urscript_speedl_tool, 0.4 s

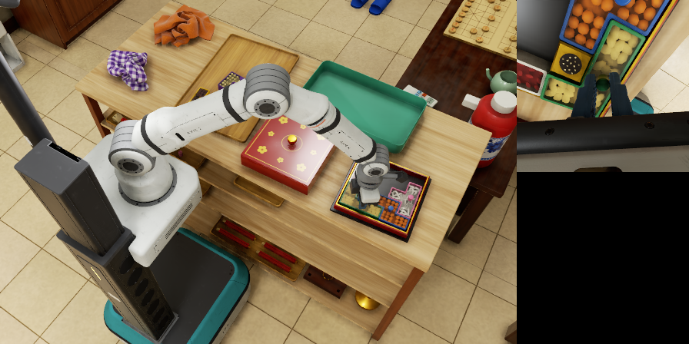R 279 1259 733, 1 100 3, 6 3 -100, 15. Base. Camera 1314, -2 83 56, 100 2 0

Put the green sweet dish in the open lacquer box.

speedl(in_tool([0.000, 0.000, 0.002, 0.00, 0.00, 0.00]), a=5)
rq_move(255)
set_base([0.000, 0.000, 0.000])
